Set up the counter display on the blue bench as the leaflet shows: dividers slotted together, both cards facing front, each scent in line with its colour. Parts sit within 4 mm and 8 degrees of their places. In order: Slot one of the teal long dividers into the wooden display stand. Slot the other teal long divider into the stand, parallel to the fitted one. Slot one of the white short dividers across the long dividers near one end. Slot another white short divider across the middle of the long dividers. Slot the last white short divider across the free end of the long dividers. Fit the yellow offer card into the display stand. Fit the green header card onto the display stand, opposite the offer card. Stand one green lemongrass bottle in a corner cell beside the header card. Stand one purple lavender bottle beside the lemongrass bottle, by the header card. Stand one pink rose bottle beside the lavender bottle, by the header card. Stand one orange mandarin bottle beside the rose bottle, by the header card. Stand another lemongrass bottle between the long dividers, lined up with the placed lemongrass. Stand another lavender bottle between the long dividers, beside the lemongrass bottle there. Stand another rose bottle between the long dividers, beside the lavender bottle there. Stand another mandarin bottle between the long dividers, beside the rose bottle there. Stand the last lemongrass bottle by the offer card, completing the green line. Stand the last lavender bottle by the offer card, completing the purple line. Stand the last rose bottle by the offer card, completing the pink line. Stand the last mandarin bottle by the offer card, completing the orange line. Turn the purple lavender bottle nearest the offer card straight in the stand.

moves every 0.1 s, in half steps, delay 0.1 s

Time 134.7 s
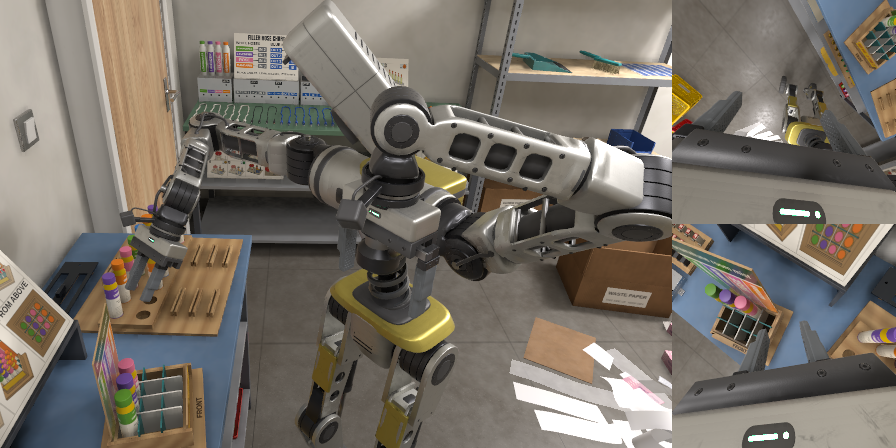C530 R409663458463581456423499563044e433611554 L521597378500600500432500574110e591561377

R476472603500506500500
R476476605500506500500
R476480607500506498500e591508566
R476488606500508498500e589510558
R474498607502508500500e585508548
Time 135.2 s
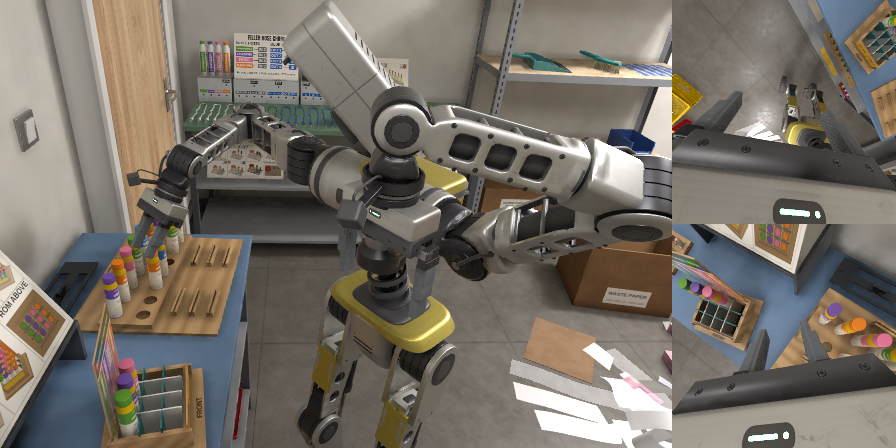C530 R403657486461581457427500568044e456612575 L521597378500600500432500574110e591561377

R474512607502510500500e581506538
R476524605500510500500e575508529
R476538599500508500500
R478550592500506500500
R482560578500506500500
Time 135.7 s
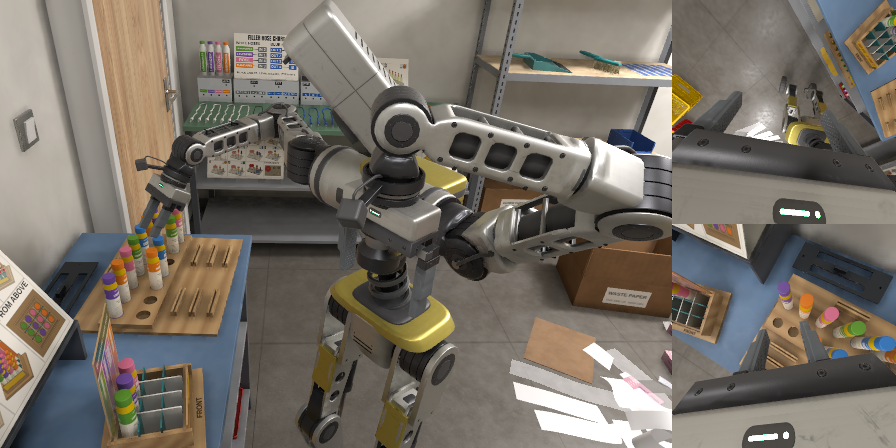C530 R396664513458582460432500573044e474613582 L521597378500600500432500574110e591561377

R487562562500506500500
R493552536502504500500e508506502
R496538516502502500500e500508500
R498518504
hold
